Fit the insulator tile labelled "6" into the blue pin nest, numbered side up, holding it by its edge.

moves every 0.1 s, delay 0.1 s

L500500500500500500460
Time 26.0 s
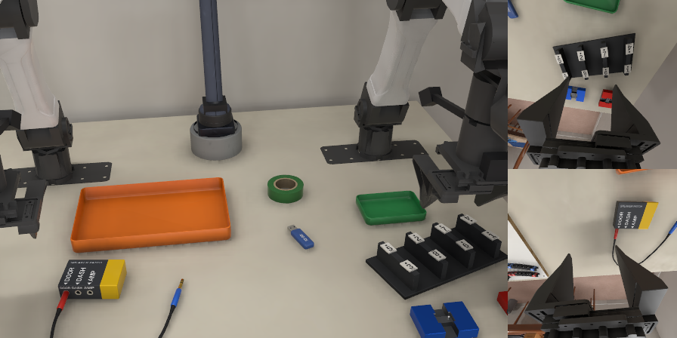C532 R419617401501600501599499514075 L564619422499600500599501514075

L504502500498499500460
L509506501496497499460
L514513500490494498480
L517519498483491496500
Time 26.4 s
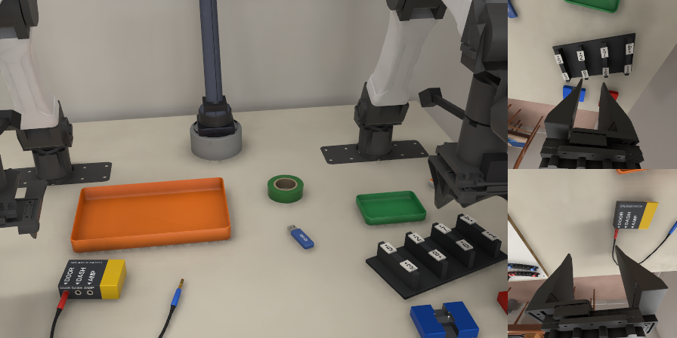C532 R419617401501600501599499514075 L565620422499600500599501515030

L517519494475488494500
L514515487467485491500
L513511481462482489500
L514508478460480488500
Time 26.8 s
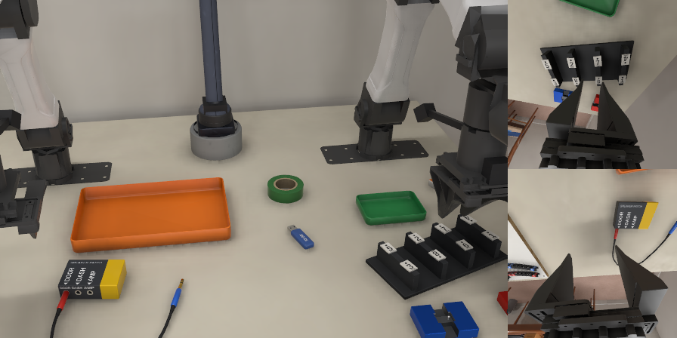C532 R419617401501600501599499514075 L568627426502599489597500522030

L517505477462479488500
L519502477465479488500
L519500479471482490500
L517498481477486492500
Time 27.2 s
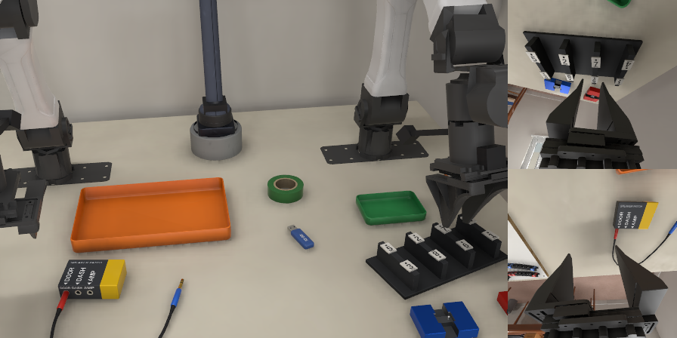C532 R419617401501600501599499514075 L570630425515592465593499537030

L513502484485490494500
L509508489493493496500
L506512493498495498500
L504513497
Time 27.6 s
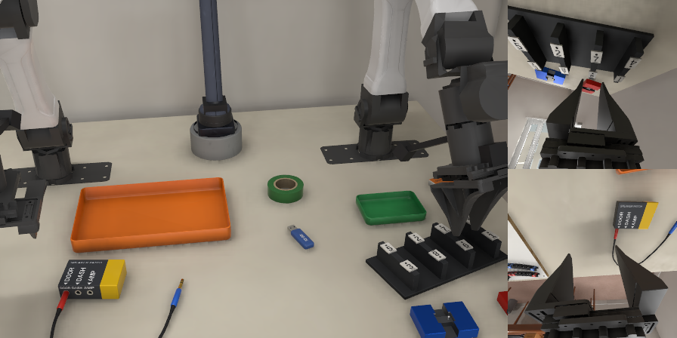C532 R419617401501600501599499514075 L573631422523586455590499544030

L502511498
L500507499501499500500
L499503499500500500500
hold
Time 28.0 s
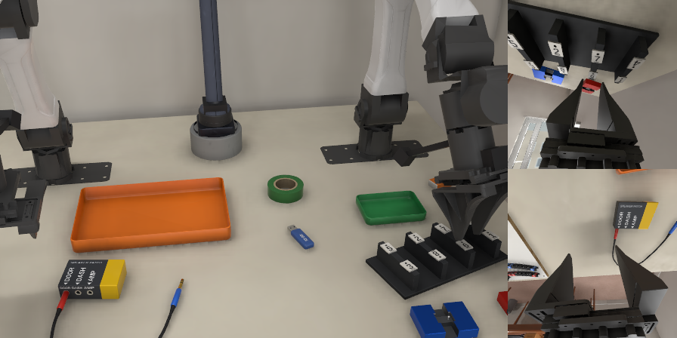C532 R419617401501600501599499514075 L573632420523586455589499545030

L500501499
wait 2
L499503498500501500500
L498506496501502501500
L497509496501503501500
L497511496502503501500
L497512496502503501500
L497512496502503501500
L497510496
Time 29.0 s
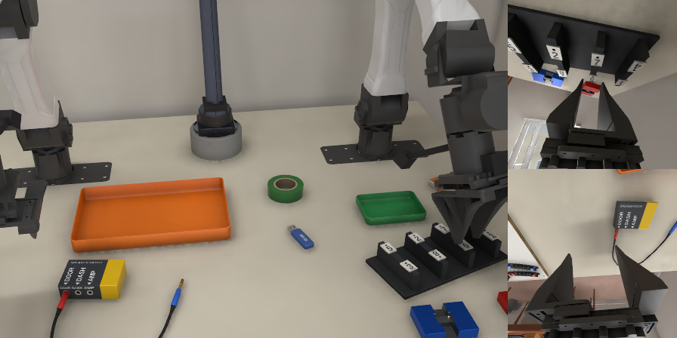C532 R419617401501600501599499514075 L573634420522587456590499544030

L498509496501502501500
L499506497
L499503498
L500501499500501500500
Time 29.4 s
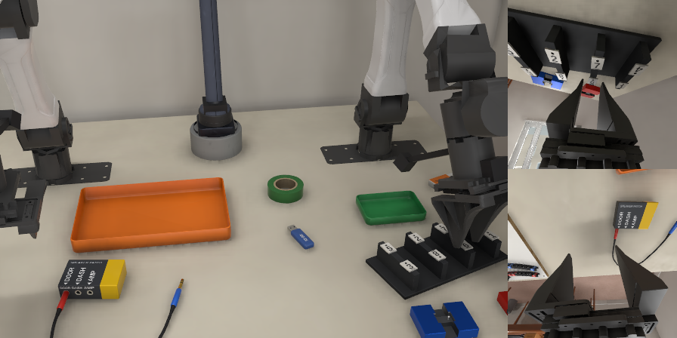C532 R419617401501600501599499514075 L572635420522588457590499544030

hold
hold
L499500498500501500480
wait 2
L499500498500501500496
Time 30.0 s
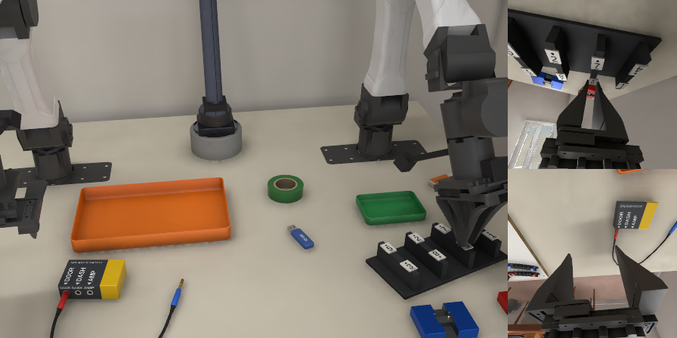C532 R419617401501600501599499514075 L573635420522588457590499543013

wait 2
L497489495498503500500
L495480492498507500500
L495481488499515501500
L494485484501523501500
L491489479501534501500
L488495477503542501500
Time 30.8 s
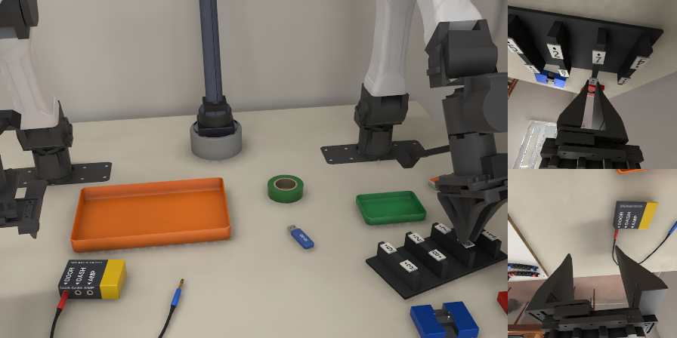C532 R419617401501600501599499514075 L572633418519587455592499538013

L485502476504549501504
L483504475504553501500
L479501473503556501500
L476499472502558501500
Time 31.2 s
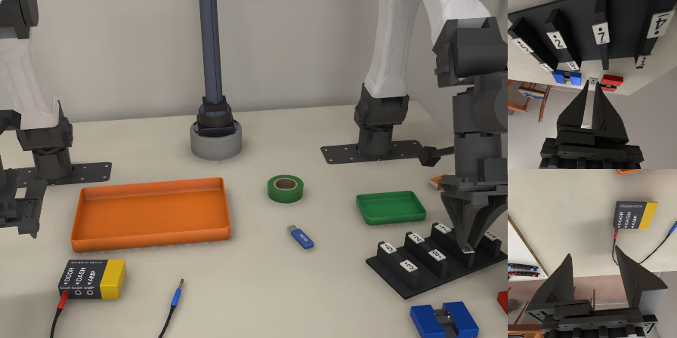C532 R419617401501600501599499514075 L570631412504588453600499507013

L474500472501559501500
L473502473501559501500
L474505475502559502500
L474507478502559502500
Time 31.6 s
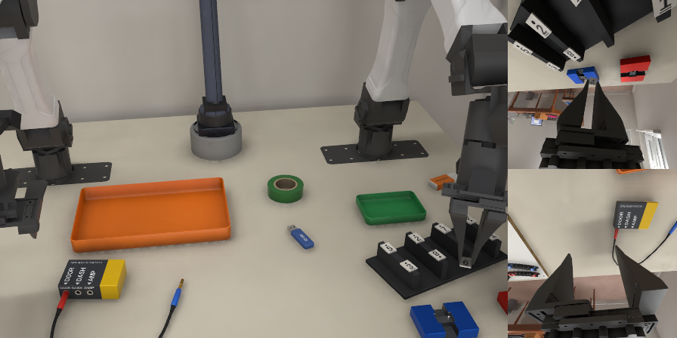C532 R419617401501600501599499514075 L566630404487588455595498468013

L475508479503559502500
L477509482503558502500
L478510485503557503500
L479512488503555503500
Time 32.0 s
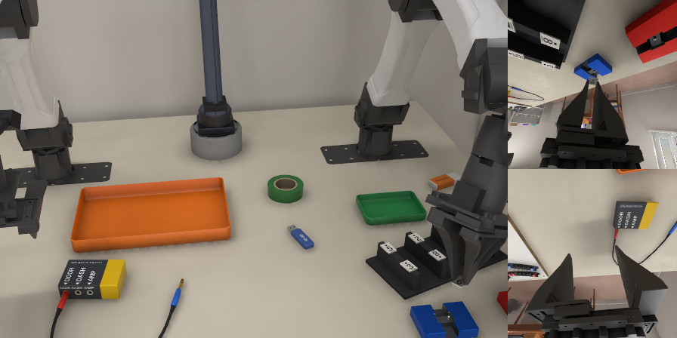C532 R419617401501600501599499514075 L561631395467589467567498426013

L481514492503550503500
L484516497503542503500
L486516502503532503500
L489515506504522503500
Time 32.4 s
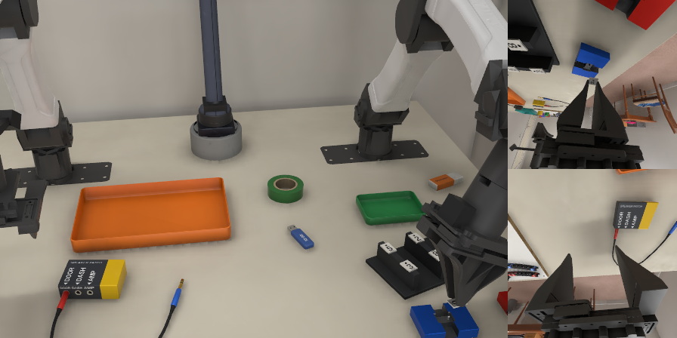C532 R419617401501600501599499514075 L558633389457589483532497405013

L491514506504514503500
L492513504
L493512502503505502500
hold
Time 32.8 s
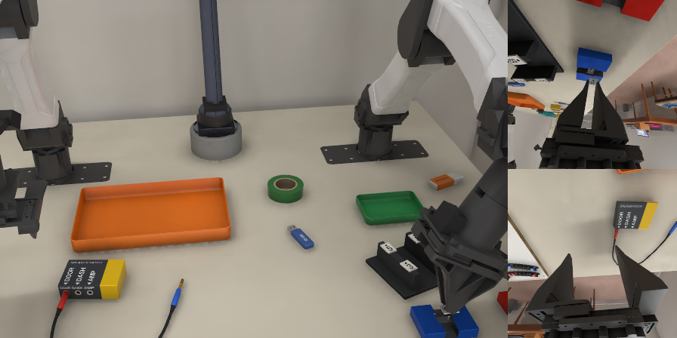C532 R419617401501600501599499514075 L557636390454589492516500401013

L496506500502502501500
L498502499501501501500
L499501499500500500500
hold
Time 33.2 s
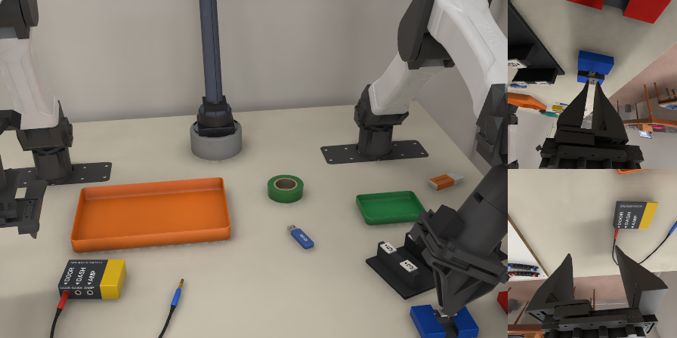C532 R419617401501600501599499514075 L557638391454589494515501401013

hold
L498506500502499501500
L497511501504498502500
L497513502
L497514502
L497515503505499502500
L497515503
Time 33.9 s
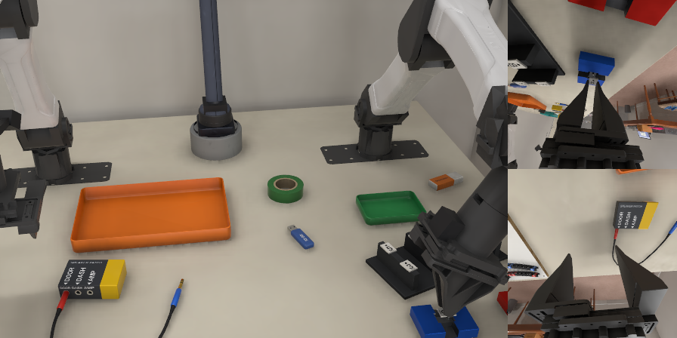C532 R419617401501600501599499514075 L557638391454589495516503401013

L497516503
L497516503504500502500
L498516503504500502500
L498516503
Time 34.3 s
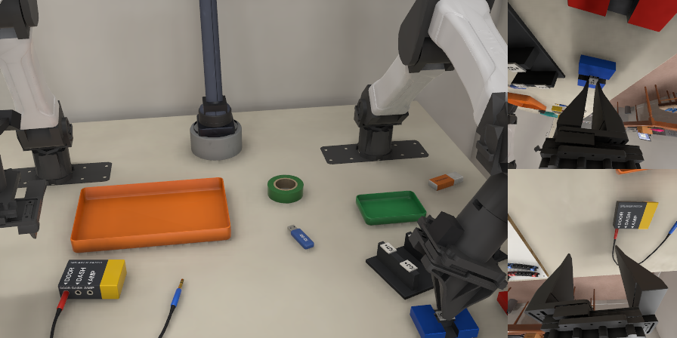C532 R419617401501600501599499514075 L557640391454589496516504401013

L498517503504500502500
L498517504504500502500
L497516504504500502500
L497515504504500502500
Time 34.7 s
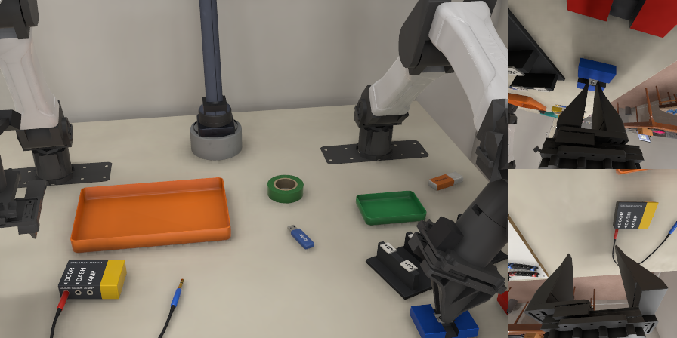C532 R419617401501600501599499514075 L557641391454589497516505401013

L497512503
L498508502503500501500
L498507501502500501500
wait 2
L499500500500500500527
L500494499498500500500
L500492499
L500491499
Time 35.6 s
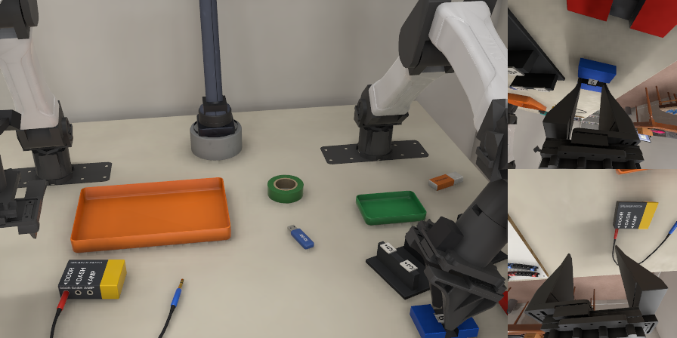C532 R419617401501600501599499514075 L557641391454589497516505401040

L500486498497500500500
L500479498
L500469499
L501457500
L503444504496500500500
L505436511
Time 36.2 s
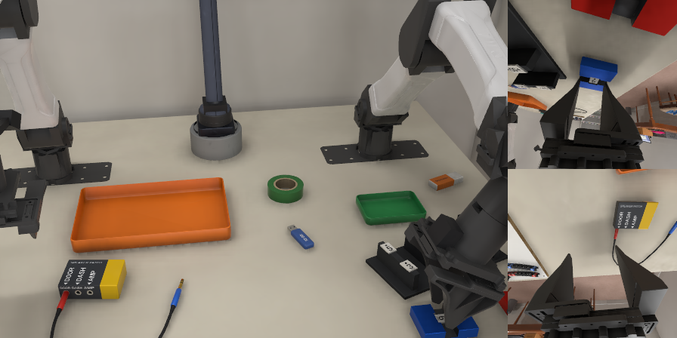C532 R419617401501600501599499514075 L557639392454589497516506402040

L504439523498500500500
L503446532501500500500
L502459530
L502473524
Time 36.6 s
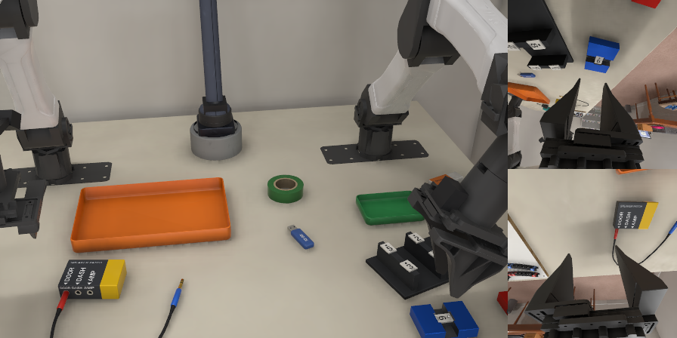C532 R419617401501600501599499514075 L557627394454589495516504401040

hold
hold
hold
hold
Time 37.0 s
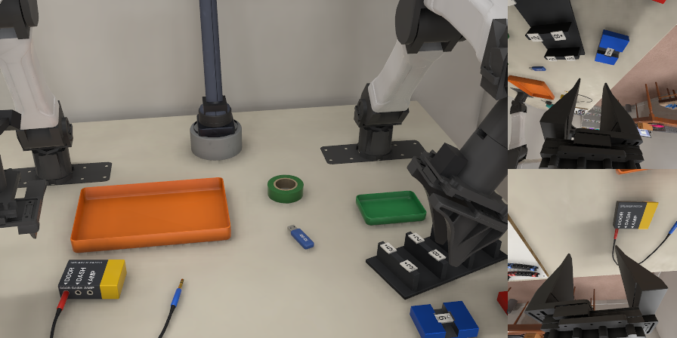C532 R419617401501600501599499514075 L557621399454589496517505402040

hold
hold
hold
hold
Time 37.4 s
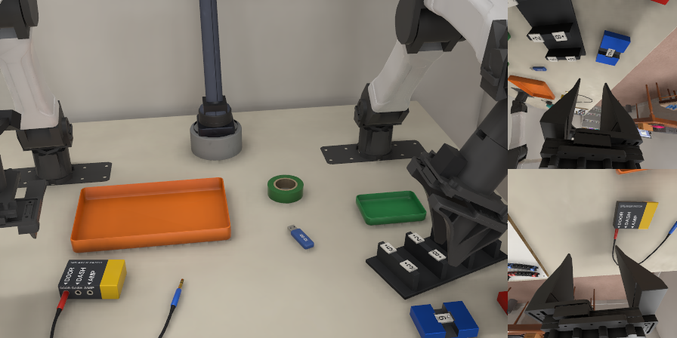C532 R419617401501600501599499514075 L557621399454589497517505402040

hold
hold
hold
hold
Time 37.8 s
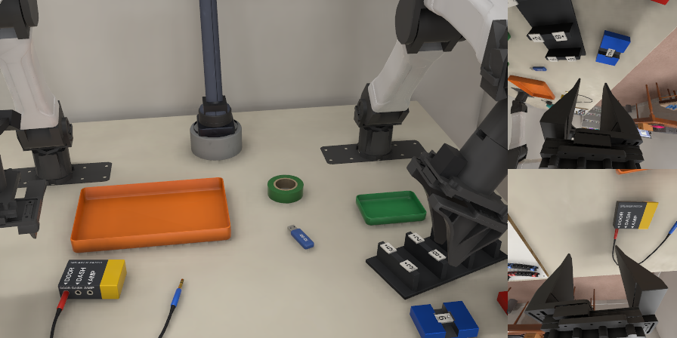C532 R419617401501600501599499514075 L557621399454589497517505402040

done
